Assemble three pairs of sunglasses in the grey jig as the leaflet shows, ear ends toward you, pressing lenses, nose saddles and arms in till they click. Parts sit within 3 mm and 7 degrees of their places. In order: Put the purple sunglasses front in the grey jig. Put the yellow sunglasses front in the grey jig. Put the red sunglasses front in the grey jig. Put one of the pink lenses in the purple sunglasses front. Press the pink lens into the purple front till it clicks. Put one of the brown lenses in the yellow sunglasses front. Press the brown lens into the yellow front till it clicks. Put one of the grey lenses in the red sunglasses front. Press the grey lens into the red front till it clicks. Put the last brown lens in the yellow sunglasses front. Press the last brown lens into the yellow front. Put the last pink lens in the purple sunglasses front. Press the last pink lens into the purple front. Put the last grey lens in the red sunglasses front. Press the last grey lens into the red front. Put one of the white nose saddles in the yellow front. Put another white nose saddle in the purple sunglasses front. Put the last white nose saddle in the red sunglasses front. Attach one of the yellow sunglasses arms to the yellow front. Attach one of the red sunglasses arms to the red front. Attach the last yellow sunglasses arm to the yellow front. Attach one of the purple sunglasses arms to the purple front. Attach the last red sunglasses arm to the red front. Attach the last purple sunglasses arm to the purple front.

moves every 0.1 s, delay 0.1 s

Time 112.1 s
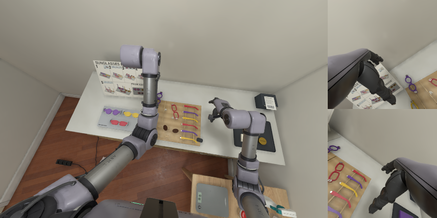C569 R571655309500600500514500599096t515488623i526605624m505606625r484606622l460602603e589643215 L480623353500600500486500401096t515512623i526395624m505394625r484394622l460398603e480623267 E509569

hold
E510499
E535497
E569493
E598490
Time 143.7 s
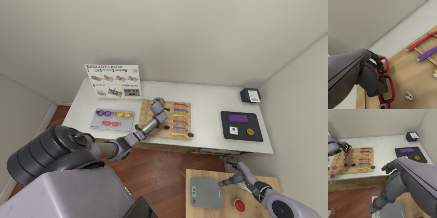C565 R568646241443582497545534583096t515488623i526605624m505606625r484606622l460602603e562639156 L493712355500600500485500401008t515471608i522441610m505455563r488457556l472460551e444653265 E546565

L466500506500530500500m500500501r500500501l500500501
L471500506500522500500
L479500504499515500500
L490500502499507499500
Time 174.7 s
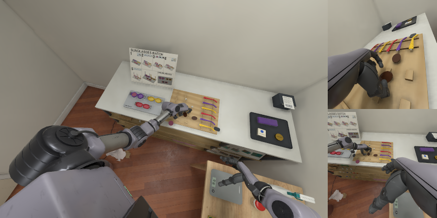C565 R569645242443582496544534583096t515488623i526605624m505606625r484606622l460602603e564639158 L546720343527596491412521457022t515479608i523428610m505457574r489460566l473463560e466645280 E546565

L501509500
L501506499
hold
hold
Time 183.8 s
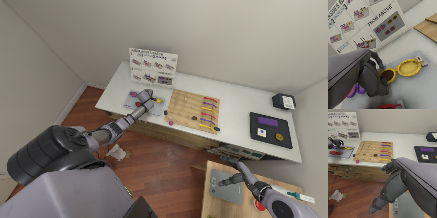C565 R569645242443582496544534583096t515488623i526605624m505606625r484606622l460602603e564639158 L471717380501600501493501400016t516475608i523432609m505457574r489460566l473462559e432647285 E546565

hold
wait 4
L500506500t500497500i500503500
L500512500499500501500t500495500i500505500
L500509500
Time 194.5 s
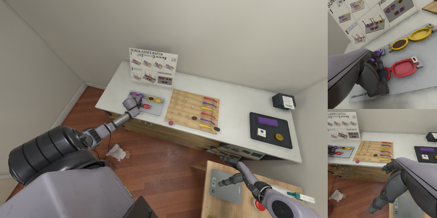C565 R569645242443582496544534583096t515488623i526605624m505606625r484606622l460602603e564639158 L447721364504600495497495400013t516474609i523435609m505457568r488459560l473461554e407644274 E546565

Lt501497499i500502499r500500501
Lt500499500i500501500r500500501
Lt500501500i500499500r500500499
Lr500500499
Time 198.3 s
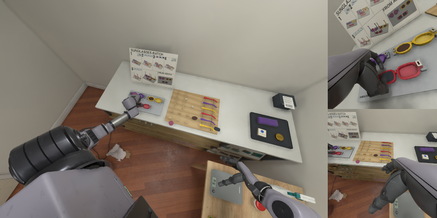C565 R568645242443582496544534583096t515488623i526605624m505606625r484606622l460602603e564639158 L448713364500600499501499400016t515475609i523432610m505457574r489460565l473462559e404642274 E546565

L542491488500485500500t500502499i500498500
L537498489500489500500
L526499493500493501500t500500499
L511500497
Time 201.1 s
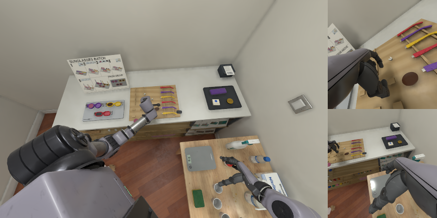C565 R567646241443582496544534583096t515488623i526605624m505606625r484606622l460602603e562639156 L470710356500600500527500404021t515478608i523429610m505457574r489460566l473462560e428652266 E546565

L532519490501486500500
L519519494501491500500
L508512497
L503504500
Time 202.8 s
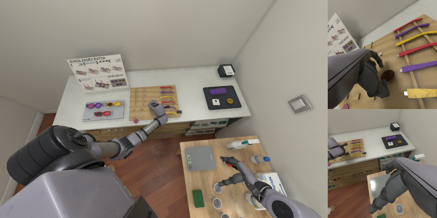C565 R566646241443582496544534583096t515488623i526605624m505606625r484606622l460602603e562639156 L482719353500600500545500411021t515478608i523429610m505457574r489460566l473462560e446653265 E546565

L500513500
L500509500
L500506500
hold
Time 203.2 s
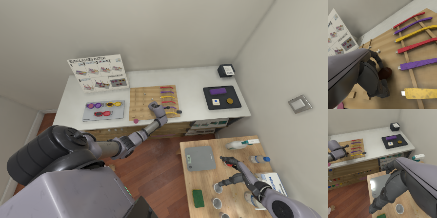C565 R566646241443582496544534583096t515488623i526605624m505606625r484606622l460602603e562639156 L482724353500600500547500412021t515478608i523429610m505457574r489460566l473462560e448653267 E546565

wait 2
Lt500498500i500502500
Lt500495500i499505500
hold
Li499505500
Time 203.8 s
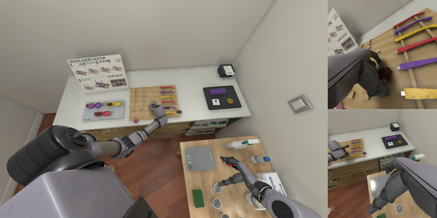C565 R566646241443582496544534583096t515488623i526605624m505606625r484606622l460602603e562639156 L482724353500600500547500412018t515477608i523431610m505457574r489460566l473462560e448653267 E546565

L500501500t501500500i500502499
Lt501498499i500504498m500500498r500500498l500500498
Li500503498m500500497r500500497
Lt501495499i500504499m500500497l500500497
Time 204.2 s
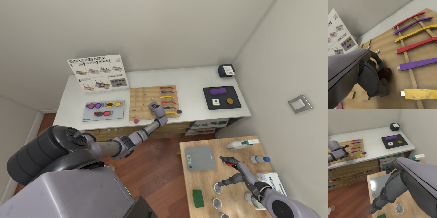C565 R566646241443582497544534583096t515488623i526605624m505606625r484606622l460602603e562639156 L482724353500600500547500412017t515476608i523433609m505457573r489460565l473462559e448652267 E546565

Lm500500497r500500497
hold
Lm500500497r500499498l500499498
hold
hold
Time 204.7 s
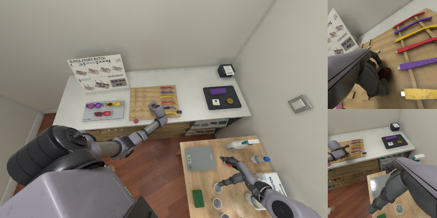C565 R566646241443582496544534583096t515488623i526605624m505606625r484606622l460602603e562639156 L482724353500600500547500412016t515476608i523433609m505456569r489459561l473462555e448653267 E546565

L500492500m500500499r500500499l500500499
L497482500m500500499
L485472502i500505498m500499498r500499498l500500499
L470468505499501500500t500495498m500500497r500499498l500499498
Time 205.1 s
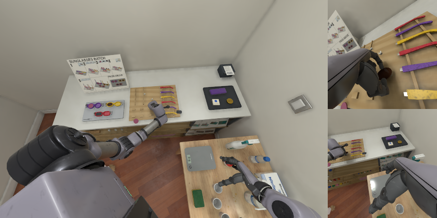C565 R567646241443582496544534583096t515488623i526605624m505606625r484606622l460602603e562639156 L481719353500600500547500412016t515475608i523433610m505456567r488459560l473461554e447653266 E546565

L456471507499503500500m500500497r500499498
L447476508500504500500m500499498r500499498
L440486508500504501500t501496499m500499499
L439496509500504501500l500500499
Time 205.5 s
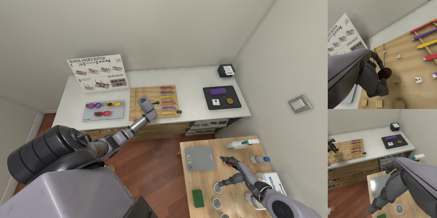C565 R566646241443582497544534583096t515488623i526605624m505606625r484606622l460602603e562639156 L461707356500600500543500410016t515475608i523433610m505455564r488457557l472460552e427652266 E546565

L439500509500505500500
L437500509500505500500i500504499
L436499509500505500500
L438500509500504500500
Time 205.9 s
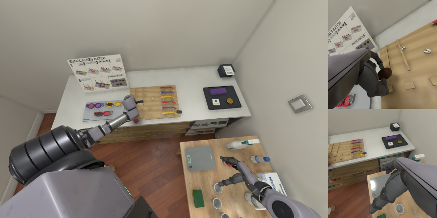C565 R566646241443582497544534583096t515488623i526605624m505606625r484606622l460602603e562639156 L434707360500600500537500407016t515475608i523433610m505455564r488457557l472460551e399642271 E546565

L437503509500504500500
L440507508500504500500
L447518507500504500500
L455528506500503500500
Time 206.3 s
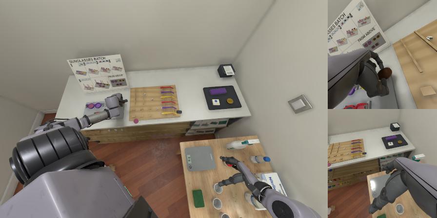C565 R566646241443582497544534583096t515488623i526605624m505606625r484606622l460602603e562639156 L407709363500600500531500405016t515475608i523433610m505455564r488457557l472460551e377623278 E546565

L469527503
L480520501
L491510501
hold
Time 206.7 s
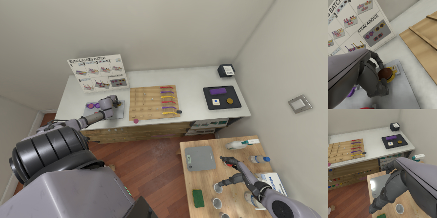C565 R567646241443582496544534583096t515488623i526605624m505606625r484606622l460602603e562639156 L395719365500600499529499404016t515475608i523433610m505455564r488457557l472460551e378624278 E546565

hold
hold
L501500500500501500500
hold
L500500500500500500500
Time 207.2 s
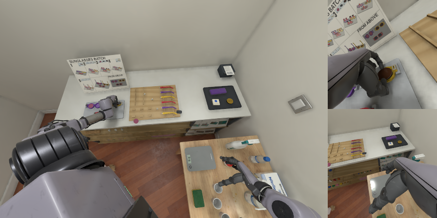C565 R567646241443582496544534583096t515488623i526605624m505606625r484606622l460602603e562639156 L395719365500600500528500404016t515475608i523433610m505455564r488457557l472460551e379625277 E546565

hold
hold
L499503501502498499500
L499505501503496499500
L500505500502496499500
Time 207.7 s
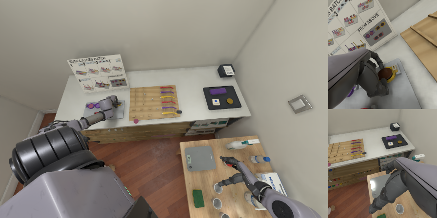C565 R566646241443582497544534583096t515488623i526605624m505606625r484606622l460602603e562639156 L395720365501600501530501405016t515475608i523433610m505455564r488457557l472460551e379626277 E546565

L500504501
hold
L500502500
hold
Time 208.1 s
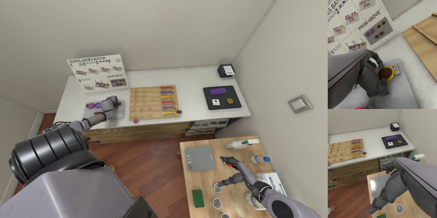C565 R566646241443582496544534583096t515488623i526605624m505606625r484606622l460602603e562639156 L395722365501600503533502406016t515475608i523433610m505455564r488457557l472460551e381628276 E546565

hold
Lt501497499i500503498
Lt500499500i500501500
L500500500t500501500i500499500
hold
Lt500502500i500499500
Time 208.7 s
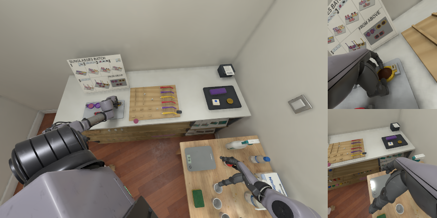C565 R566646241443582496544534583096t515488623i526605624m505606625r484606622l460602603e562639156 L395722365501600502533502406017t515475608i523433610m505455564r488457557l472460551e381628276 E546565

Lt500502500i500498500
hold
hold
hold
L500498501499503500500t501498501i500502500m500501510r500503509l501502508
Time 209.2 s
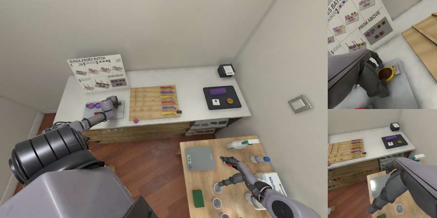C565 R566646241443582496544534583096t515488623i526605624m505606625r484606622l460602603e562639156 L395722365501600503533502406020t515478608i523431610m505455564r488457557l472460551e381628276 E546565

L501497502497504501500t501495500i500505499
L501497502498503501500t500492500i499505500
Lt500490500i499505500
Li500505500m500500501
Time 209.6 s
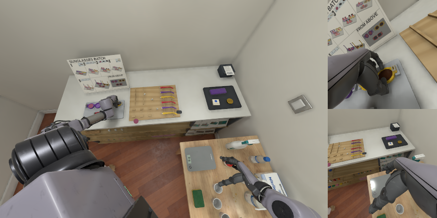C565 R567646241443582497544534583096t515488623i526605624m505606625r484606622l460602603e562639156 L395721366500600500529500404011t515472608i522436610m505456574r489460565l473463559e381627277 E546565

Lt500502500i500501500
Lt500505499i500502499m500500499r500500499l500500499
Lt500504500i500501500m500501500r500500501l500500501
Lt500498500i500503500m500500501
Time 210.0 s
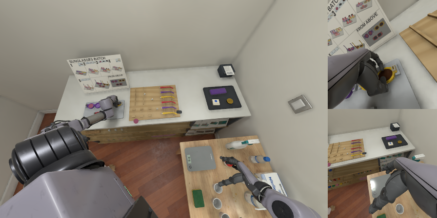C565 R566646241443582496544534583096t515488623i526605624m505606625r484606622l460602603e562639156 L395721366500600500529500404009t515471608i522439609m505456574r489460565l473463559e381627277 E546565

L499501500t500495500m500500501r500500501l500500501
L499503500t500497499i500502499m500500499r500500499l500500499
L500506500t500498499m500500497r500500498l500500498
L501507500t500498500i500499500m500499500r500499500l500500499
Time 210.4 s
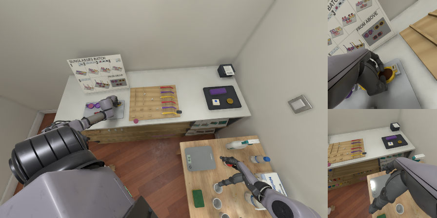C565 R566646241443582496544534583096t515488623i526605624m505606625r484606622l460602603e562639156 L395722366500600500529500404004t515468608i522441609m505457574r489460566l473463559e381627277 E546565

L501507499t500500501i500501500m500499500r500499500
L500509498m500500499r500500499l500500499
L500510498r500500498
Lm500501498r500500498l500499498
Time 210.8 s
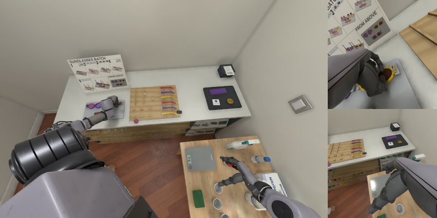C565 R566646241443582497544534583096t515488623i526605624m505606625r484606622l460602603e562639156 L395723366500600501528500404004t515468606i522443607m505456573r489460565l473463558e382628277 E546565

hold
L500504497
L500500497
L500499498m500500499r500500499
Lt501500501i500500501
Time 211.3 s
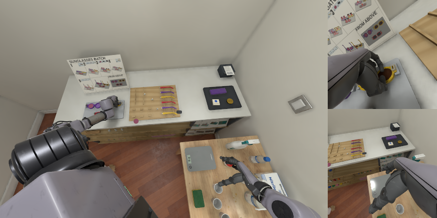C565 R566646241443582497544534583096t515488623i526605624m505606625r484606622l460602603e562639156 L395722366501600500528500404003t515467607i522443608m505457571r489459563l473462557e382628277 E546565

Lt500499501i500498501m500500503r500501503l500501503
hold
Lt500499501
L500500500t500500501i500498501
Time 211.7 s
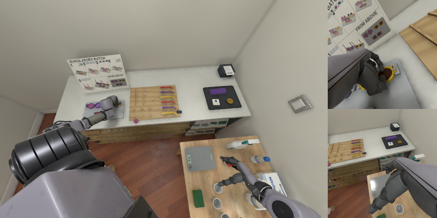C565 R567646241443582497544534583096t515488623i526605624m505606625r484606622l460602603e562639156 L395722366500600500529500404002t515466608i522441609m505457574r489460566l473463559e382628277 E546565

L500495500t500505501i500495501
L500486500t500510502i501492500
L502474498501498500500t500511501i501491500
L505462495503496500500t500511500i501490500
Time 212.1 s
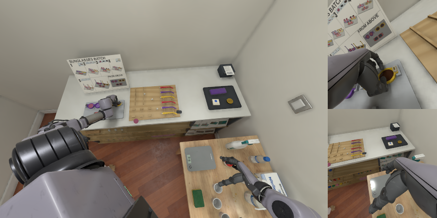C565 R567646241443582496544534583096t515488623i526605624m505606625r484606622l460602603e562639156 L395718366500600501529500404012t515472610i523435610m505457574r489460566l473463560e379625278 E546565

L518465484504493499500t500509499i501491500
L533477470505490499500
L543491460506489499500
L547498457507489499500
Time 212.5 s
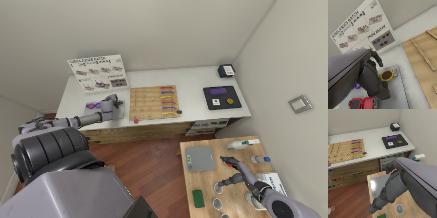C565 R567646241443582497544534583096t515488623i526605624m505606625r484606622l460602603e562639156 L405705357500600508540507409027t515483609i523425610m505457574r489460566l473463560e371615277 E546565

L547500458507489499500
L548501457507489498500
L547503458507489499500
L547505458507488499500
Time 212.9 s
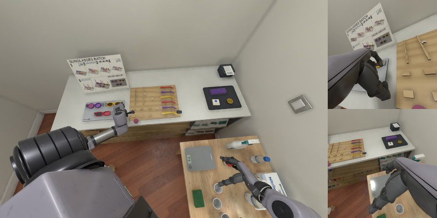C565 R566646241443582496544534583096t515488623i526605624m505606625r484606622l460602603e562639156 L424705339500598518554515418028t515483609i524424610m505457574r489460566l473463560e383634254 E546565

L540517465506490499500
L528534476504492499500
L514538488503495499500
L508532493502497499500
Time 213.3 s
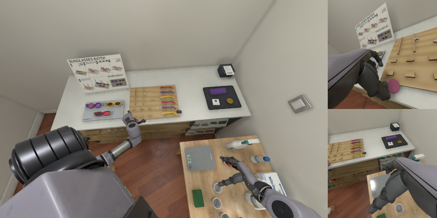C565 R566646241443582496544534583096t515488623i526605624m505606625r484606622l460602603e562639157 L438714327497597526566521428028t515483609i524424610m505457574r489460566l473463560e407646236 E546565

L503519496
L501508499
hold
hold
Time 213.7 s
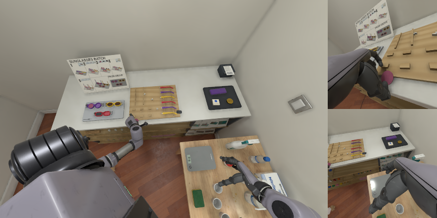C565 R566646241443582496544534583096t515488623i526605624m505606625r484606622l460602603e562639156 L440721326497596527567522429028t515483609i524424610m505457574r489460566l473463560e412648236 E546565

hold
hold
hold
hold
hold
L501500500
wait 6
L500507499501500499500
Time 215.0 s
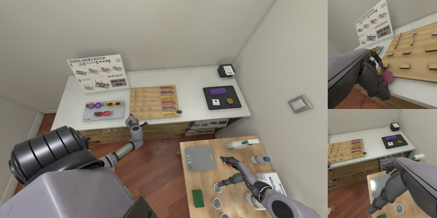C565 R567646241443582496544534583096t515488623i526605624m505606625r484606622l460602603e562639156 L440721326498596527567522429028t515483609i524424610m505457574r489460566l473463560e412648236 E546565

L500513499
L500513500501500499500
L500509502
L500506502
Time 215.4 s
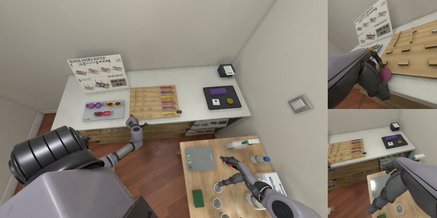C565 R567646241443582496544534583096t515488623i526605624m505606625r484606622l460602603e562639156 L440725326499596528567522429028t515483609i524424610m505457574r489460566l473463560e413648237 E546565

hold
hold
Lt501497500i500502500
Lt500494500i499505500
hold
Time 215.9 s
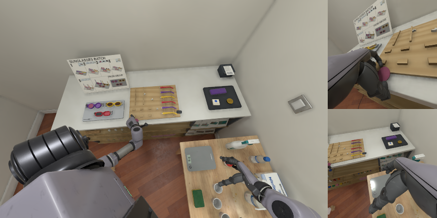C565 R566646241443582496544534583096t515488623i526605624m505606625r484606622l460602603e562639156 L440726326499596528567522429027t515482608i523425610m505457574r489460566l473463560e413648237 E546565

Li500505500
Lt500501500i500501499
Lt501498500i500503499m500500499r500499499l500500499
Lt501495499i500506498m500500497r500500497l500500497
Lt501494499
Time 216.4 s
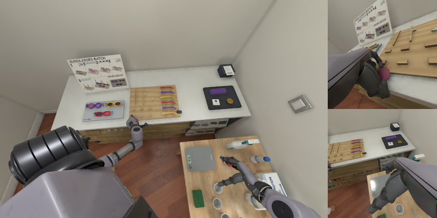C565 R566646241443582497544534583096t515488623i526605624m505606625r484606622l460602603e562639156 L440726326499596528567522429022t515479608i523428609m505457574r489460566l473463559e414648237 E546565

Lt501493499i500507498m500500497r500500497
Lm500500497r500500497l500500498
Lm500500497r500500497l500500498
Lm500500497r500500497l500500498
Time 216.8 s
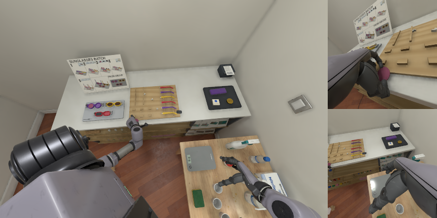C565 R567646241443582496544534583096t515488623i526605624m505606625r484606622l460602603e562639156 L440726326499596528567522429021t515479608i523429609m505457569r489460561l473463556e414648237 E546565

Lm500500497r500499497l500500498
L499499500
L499492500t501495499i500506499m500500497r500499498l500499498
L499482500i500505499r500499498l500499498
L496466502499500500500m500499498
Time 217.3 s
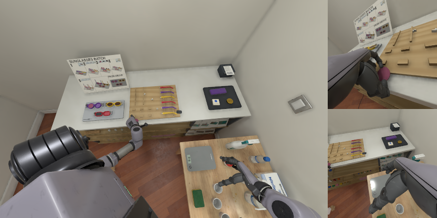C565 R566646241443582496544534583096t515488623i526605624m505606625r484606622l460602603e562639156 L440725326499596528567522429021t515479609i523429610m505457566r488459558l473462553e413648237 E546565

L489454505498500500500r500499499l500499499
L474453512497499500500i500504498m500499499
L459463517495499500500r500499500l500499500
L447479522495499500500t501496498l500499500
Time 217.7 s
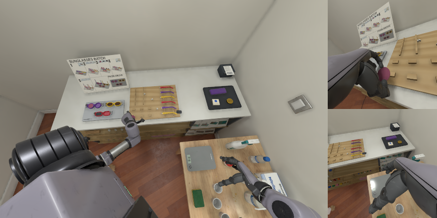C565 R567646240443582496544534583096t515488623i526605624m505606625r484606622l460602603e562639156 L434708328499597526568519429022t515479609i523429610m505456563r488458556l473461552e402644237 E546565

L440492525495499500500
L437498526495499500500
L437499526495500500500i500504499m500500501
L438500526495499501500
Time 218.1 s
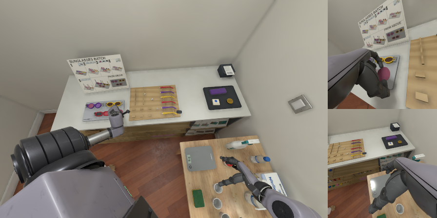C565 R566646241443582497544534583096t515488623i526605624m505606625r484606622l460602603e562639156 L410703338500598518568513428022t515479608i523429609m505455563r488457556l472460552e375626257 E546565

L438499526495499501500r500500501
L439499526495499500500
L437499526495499500500
L437500526494499500500
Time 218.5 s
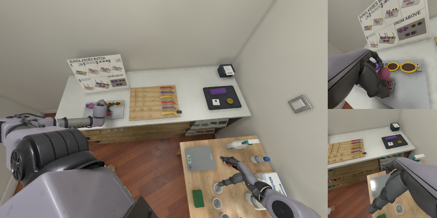C565 R566646241443582497544534583096t515488623i526605624m505606625r484606622l460602603e562639156 L383703349500599511569508428022t515479608i523429610m505455564r488457557l472460552e363600279 E546565

L440504525494499500500
L453517520496499500500
L467532513497500500500
L483538505497500501500
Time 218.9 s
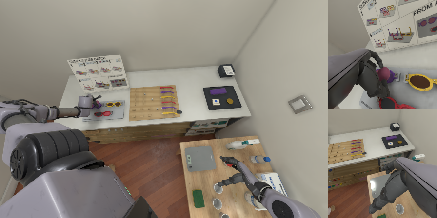C565 R566646241443582497544534583096t515488623i526605624m505606625r484606622l460602603e562639156 L357706359500600503570502429022t515479608i523429610m505455564r488457557l472460552e364597286 E546565

L492534503
L498522501
L500510499
L501503499500500500500
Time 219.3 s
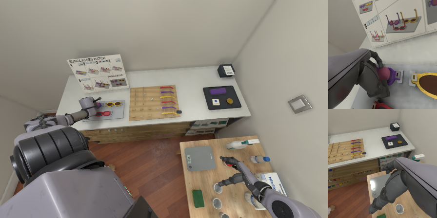C565 R567646241443582496544534583096t515488623i526605624m505606625r484606622l460602603e562639156 L352719361500600500570500429022t515479608i523429610m505455564r488457557l472460552e373617281 E546565

hold
hold
hold
hold
L501504500501500498500
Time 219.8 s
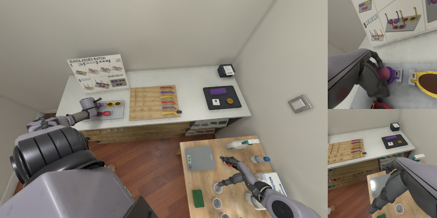C565 R566646241443582496544534583096t515488623i526605624m505606625r484606622l460602603e562639156 L352719361500600500570500429022t515479608i523429610m505455564r488457557l472460552e374618280 E546565

L502506501501500495500
L502505500
L500503501
L500503500
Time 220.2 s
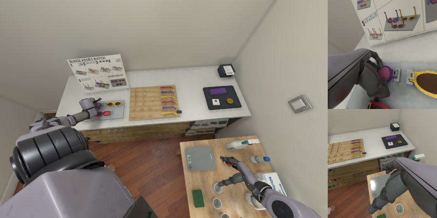C565 R566646241443582496544534583096t515488623i526605624m505606625r484606622l460602603e562639156 L353721361505600501570497429022t515479608i523429610m505455564r488457557l472460552e375619280 E546565

L500502500
L500501500
hold
hold
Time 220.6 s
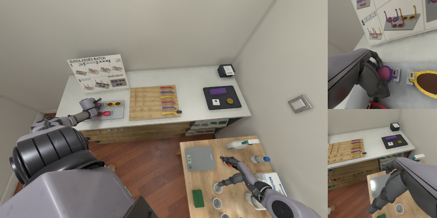C565 R566646241443582496544534583096t515488623i526605624m505606625r484606622l460602603e562639156 L353722361505600501570498429022t515479608i523429609m505455564r488457557l472460552e376620280 E546565

Lt500498500i500502500
Lt501500500i500501500
Lt500501500i500499500
hold
Lt500502500i500498500
